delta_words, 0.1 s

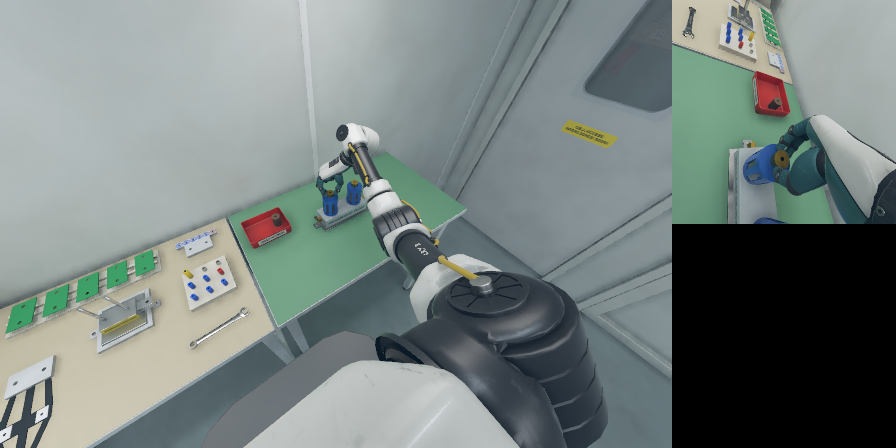R -20 553 607, 0 100 1, -100 0 2, 19, tips 14 31 124, 23 65 125, 5 64 125, -10 43 56, -22 42 51. Base. Head -34 50. Camera 701, 0 77 64, 100 0 0

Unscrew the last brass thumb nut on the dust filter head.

R up 1 near 2 ccw 11 close 14t501507498i500496499m500497499r500500500l500500500 B500500500
